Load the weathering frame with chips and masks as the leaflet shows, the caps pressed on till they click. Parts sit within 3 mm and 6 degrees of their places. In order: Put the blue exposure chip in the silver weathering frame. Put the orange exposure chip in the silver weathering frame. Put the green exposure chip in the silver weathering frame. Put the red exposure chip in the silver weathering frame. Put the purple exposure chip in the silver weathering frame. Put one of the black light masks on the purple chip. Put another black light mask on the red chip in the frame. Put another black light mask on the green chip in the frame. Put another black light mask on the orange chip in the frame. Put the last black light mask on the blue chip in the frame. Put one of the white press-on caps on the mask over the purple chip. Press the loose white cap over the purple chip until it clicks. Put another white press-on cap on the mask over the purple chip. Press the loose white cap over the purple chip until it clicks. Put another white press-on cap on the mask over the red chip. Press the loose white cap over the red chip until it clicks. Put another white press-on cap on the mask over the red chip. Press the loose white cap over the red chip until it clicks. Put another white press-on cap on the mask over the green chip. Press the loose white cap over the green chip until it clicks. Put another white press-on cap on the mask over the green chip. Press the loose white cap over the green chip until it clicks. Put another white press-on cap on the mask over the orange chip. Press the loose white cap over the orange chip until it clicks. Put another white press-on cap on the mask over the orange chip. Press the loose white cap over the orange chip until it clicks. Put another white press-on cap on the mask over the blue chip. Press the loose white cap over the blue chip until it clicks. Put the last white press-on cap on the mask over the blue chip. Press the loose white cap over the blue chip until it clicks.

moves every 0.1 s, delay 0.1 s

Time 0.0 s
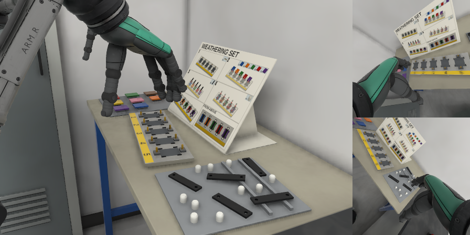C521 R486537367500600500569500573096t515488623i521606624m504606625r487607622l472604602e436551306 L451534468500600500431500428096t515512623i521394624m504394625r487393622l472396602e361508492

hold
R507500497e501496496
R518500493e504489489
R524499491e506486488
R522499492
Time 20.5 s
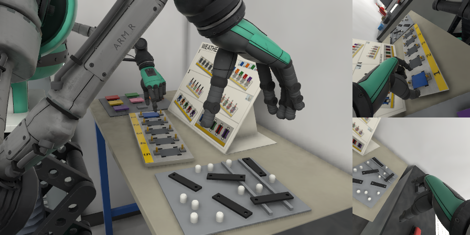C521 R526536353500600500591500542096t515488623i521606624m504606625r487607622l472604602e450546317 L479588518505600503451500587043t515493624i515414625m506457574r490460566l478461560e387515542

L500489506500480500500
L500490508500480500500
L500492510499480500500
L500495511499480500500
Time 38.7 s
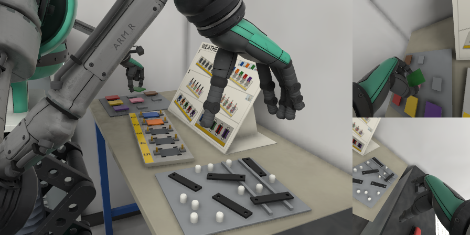C521 R526536353500600500591500542096t515488623i521606624m504606625r487607622l472604602e450546317 L460583556499600501450500414025t515481624i515428625m506455563r490458556l478458551e369501540

L508500479500519500500
L508500479500520500500
L508499480500520500500
L508500479500520500500
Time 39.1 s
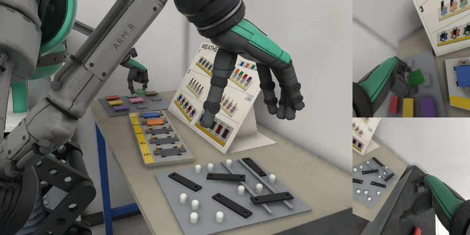C521 R526537353500600500591500542096t515488623i521606624m504606625r487607622l472604602e450546317 L464583546499600502426500433025t515481624i515428625m506455563r490458556l478458551e368500540

L508500479500520500500
L508500479500520500500
L508499479500519500500
L508499479500519500500
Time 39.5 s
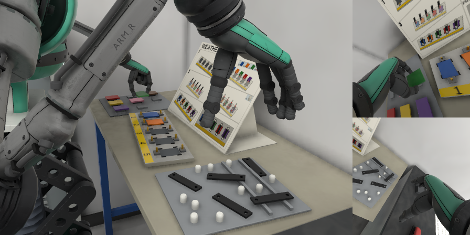C521 R526536353500600500591500542096t515488623i521606624m504606625r487607622l472604602e450546317 L467583538499600502410500456025t515481624i515428625m506455563r490458556l478458551e368500540

L508499479500520500500
L508500479500520500500
L508500479500520500500
L508500479499520500500
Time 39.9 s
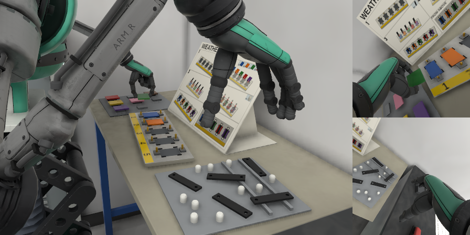C521 R526536353500600500591500542096t515488623i521606624m504606625r487607622l472604602e450546317 L471583529499600503401500483025t515481624i515428625m506455563r490458556l478458551e370501541

L508499480499519500500
L508499480500519499500
L508500479500520499500
L508500479500520500500
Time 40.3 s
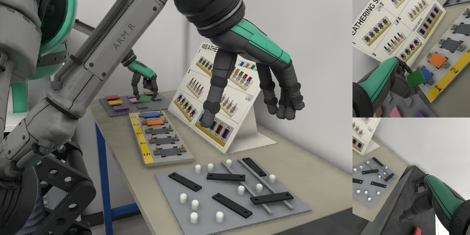C521 R526536353500600500591500542096t515488623i521606624m504606625r487607622l472604602e450546317 L474583522501600503400500507025t515481624i515428625m506455563r490458556l478458551e372502541

L508500479500520500500
L508500479500520500500e515501504
L508500479500520500500
L508499480500519500500
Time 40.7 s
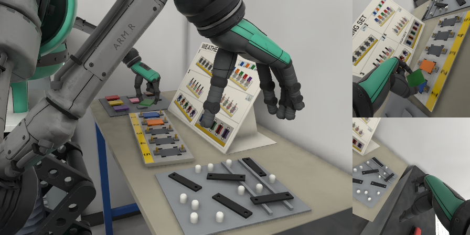C521 R526536353500600500591500542096t515488623i521606624m504606625r487607622l472604602e450546317 L478583513502600503407500538025t515481624i515428625m506455563r490458556l478458551e379504543

L507500479500520500500
L507500480500520500500
L508499479500520500500
L508499479500520499500
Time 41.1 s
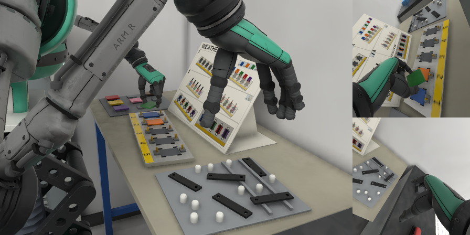C521 R526536353500600500591500542096t515488623i521606624m504606625r487607622l472604602e450546317 L480583505502600503419500559025t515481624i515428625m506455563r490458556l478458551e385505544

L508500479500520499500
L507500480500519500500
L508500480500519500500e526503499
L508499480500520500500
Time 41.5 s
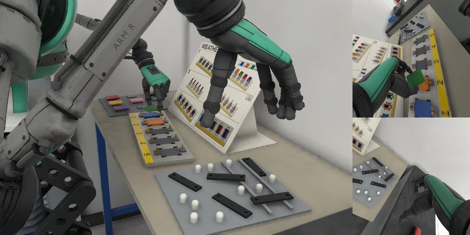C521 R526536353500600500591500542096t515488623i521606624m504606625r487607622l472604602e450546317 L484583497503600503438500579025t515481624i515428625m506455563r490458556l478458551e393508544

L508500479500520500500
L508500477500520500500
L509505476500517500500
L510511474500512499500
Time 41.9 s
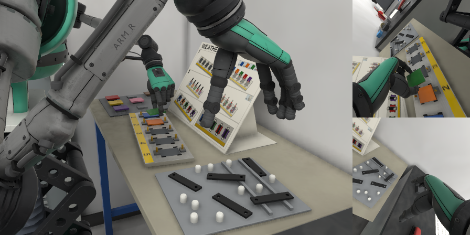C521 R526536353500600500591500542096t515488623i521606624m504606625r487607622l472604602e450546317 L488584487504600502465500594025t515481624i515428625m506455563r490458556l478458551e407510542

L508516479500507499500
L504516488
L502511497500501500500
L500507499
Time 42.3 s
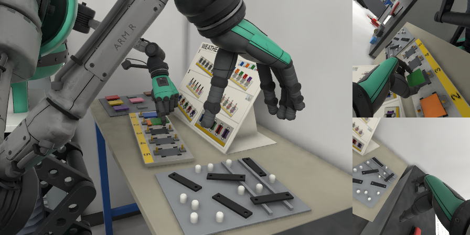C521 R526537353500600500591500542096t515488623i521606624m504606625r487607622l472604602e450546317 L490590481505600502472500596025t515481624i515428625m506455563r490458556l478458551e413514540

hold
L500501500
hold
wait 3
L499502500
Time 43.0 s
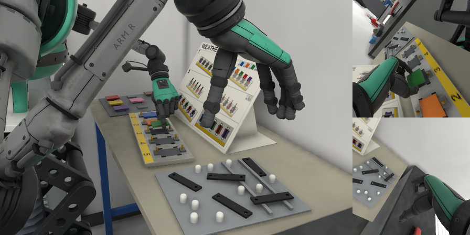C521 R526536353500600500591500542096t515488623i521606624m504606625r487607622l472604602e450546317 L490590481505600501472500596025t515481624i515428625m506455563r490458556l478458551e414514540

L498504500
L498508500
L498510500
L499510500e502501499
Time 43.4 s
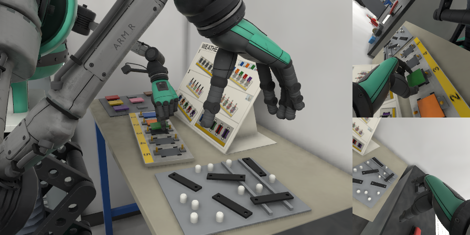C521 R526536353500600500591500542096t515488623i521606624m504606625r487607622l472604602e450546317 L490593481505600501471500596025t515481624i515428625m506455563r490458556l478458551e413515540

L499506500
L499502500
L497501499
hold
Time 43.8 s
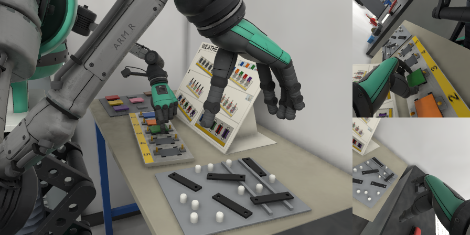C521 R526537353500600500591500542096t515488623i521606624m504606625r487607622l472604602e450546317 L489595481505600501472500596025t515481624i515428625m506455563r490458556l478458551e414515540

hold
Lt503486498i501514497r500499500
hold
hold
Lt501493499i501507499
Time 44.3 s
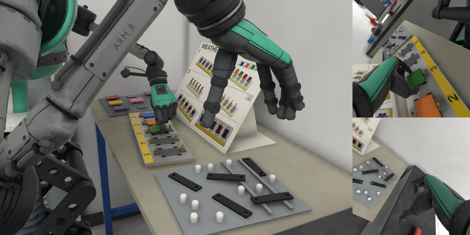C521 R526537353500600500591500542096t515488623i521606624m504606625r487607622l472604602e450546317 L489595481505600501472500596025t515482624i514428625m506455563r490457556l478458551e414516540

Lt500499500i501500500r500501500
Lt500501500i501499500
Lt500501500i500499500
L499499500t500502500i500498500
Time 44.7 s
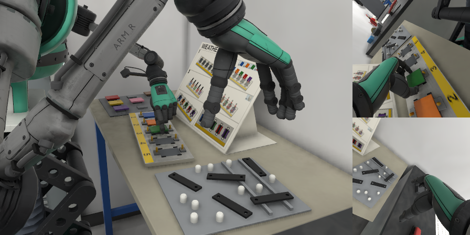C521 R526537353500600500591500542096t515488623i521606624m504606625r487607622l472604602e450546317 L489595481505600501472500596028t514483624i515426625m506455563r490458556l478458551e414516540

Lt500503500i500497500
Lt500508500i500491500m500501504r500501504l500501503
Lt500509500i500489500m500502507r500501503
Lt501506500i500492500m500502507r500501507l501502506
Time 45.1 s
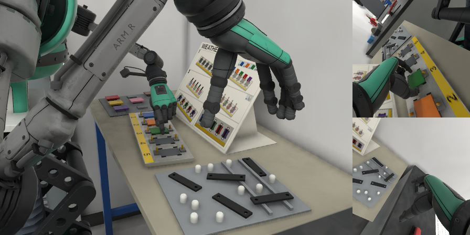C521 R526536353500600500591500542096t515488623i521606624m504606625r487607622l472604602e450546317 L489595481505600501472500596036t514489624i515419626m506456565r490459558l478459552e413515540

Lm500500506r500501505l500501503
Lm500500504r500500504l501502503
Lm500500503r500500502l501501503
Lr500500502
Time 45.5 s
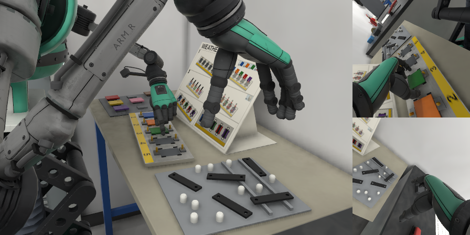C521 R526536353500600500591500542096t515488623i521606624m504606625r487607622l472604602e450546317 L489595481505600501472500596043t515493624i515414626m506457573r490459564l479461557e413515540

hold
L500499500r500500501l500500501
hold
L500492500500499500500
L499481501500498500500
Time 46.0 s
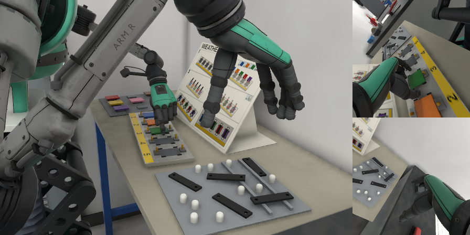C521 R526537353500600500591500542096t515488623i521606624m504606625r487607622l472604602e450546317 L489594481504600501471500596043t515493624i515414626m506457574r490459566l479461559e413515540

L498473504500494500500
L495474508500488500500
L491481513500482501500
L489488516500480501500
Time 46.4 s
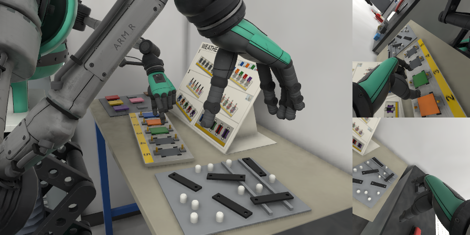C521 R526537352500600500591500542096t515488623i521606624m504606625r487607622l472604602e450546317 L487585483504600502460500592043t515493624i515414626m506457574r490459566l479461559e409511542

L489494517500480500500
L489498518499481500500
L488499518499481500500
L488500518500480500500
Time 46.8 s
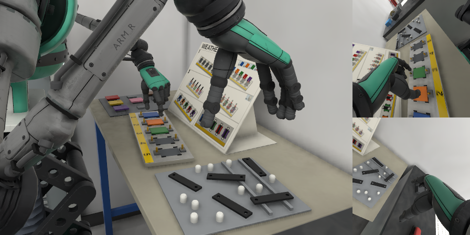C521 R526537353500600500591500542096t515488623i521606624m504606625r487607622l472604602e450546317 L482583491503600502434500575043t515493624i515414626m506457574r490459566l479461559e394508544

L488500518500480500500
L488500519500480501500
L488500519500481501500
L489499518500481500500
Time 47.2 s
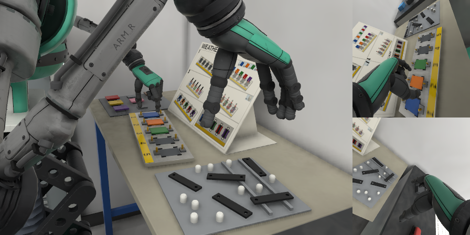C521 R526536353500600500591500542096t515488623i521606624m504606625r487607622l472604602e450546317 L478583497502600503417500556043t515493624i515414626m506457574r490459566l479461559e386506544

L488500518500480500500
L488500518500480500500
L488500518500480500500
L489500519500480500500
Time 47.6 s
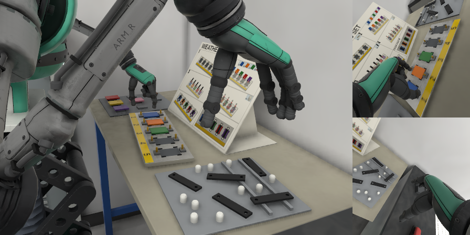C521 R526536353500600500591500542096t515488623i521606624m504606625r487607622l472604602e450546317 L472583506501600503404501529043t515493624i515414626m506457574r490459566l479461559e375503542

L489500519500480500500
L488499518500481501500
L488500518500481501500
L488500518500480500500
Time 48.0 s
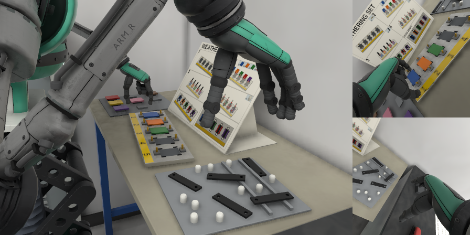C521 R526536353500600500591500542096t515488623i521606624m504606625r487607622l472604602e450546317 L467583513500600503400500502043t515493624i515414626m506457574r490459566l479461559e369501540

L488500519500480500500
L488500519500480500500
L488500518500480500500
L488500518500480500500
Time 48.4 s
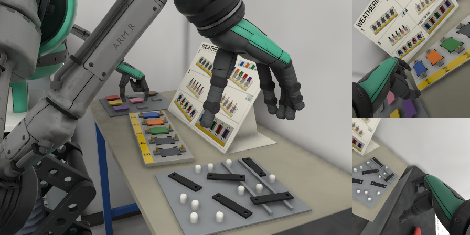C521 R526536353500600500591500542096t515488623i521606624m504606625r487607622l472604602e450546317 L462583521500600502404500473043t515493624i515414626m506457574r490459566l479461559e365499539

L488500518500481500500
Re501500500 L488500519500481500500e492501496
L488500519500480500500
L489499518500480500500
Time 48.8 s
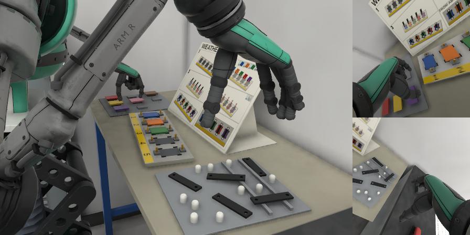C521 R526537353500600500591500542096t515488623i521606624m504606625r487607622l472604602e450546317 L458583527500600502413501451043t515493624i515414626m506457574r490459566l479461559e362499537

L488500518500480501500
L488500518500481500500
L488500519500481500500
L488500518500480500500
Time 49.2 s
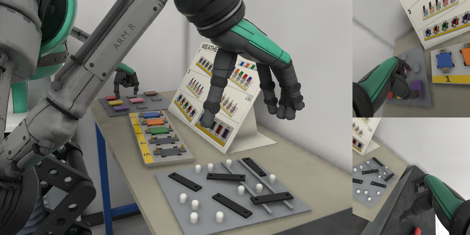C521 R526536353500600500591500542096t515488623i521606624m504606625r487607622l472604602e450546317 L452583536499600501432501427043t515493624i515414626m506457574r490459566l479461559e360498536

L488500518500480500500
L488500518500480500500
L488500519500480500500
L489499519500481500500
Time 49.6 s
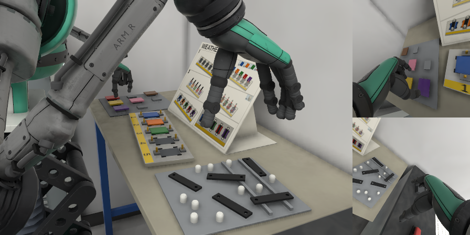C521 R526536353500600500591500542096t515488623i521606624m504606625r487607622l472604602e450546317 L448583542499600501452500412043t515493624i515414626m506457574r490459566l479461559e360498536

L489499518500481500500
L488500518500480501500
L488500519500480501500
L488500519500481500500
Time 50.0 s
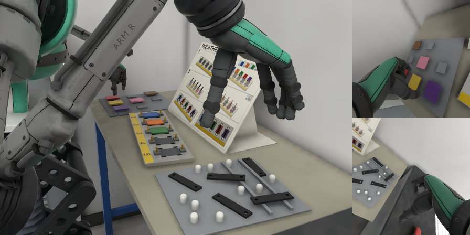C521 R526536353500600500591500542096t515488623i521606624m504606625r487607622l472604602e450546317 L443583551499600500482500402043t515493624i515414626m506457574r490459566l479461559e361498537

L488500518500481500500
L488500518500480500500
L489499518500480500500
L489499519500480500500
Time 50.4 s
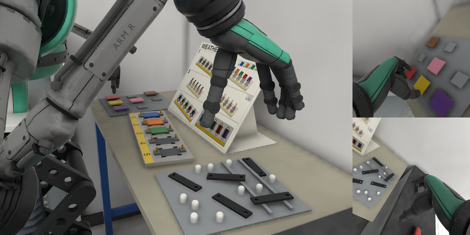C521 R526536353500600500591500542096t515488623i521606624m504606625r487607622l472604602e450546317 L438583558500600500509500400043t515493624i515414626m506457574r490459566l479461559e362499537

L488500519500481500500
L487501519501481500500
L487507520501483500500
L487516521500487500500
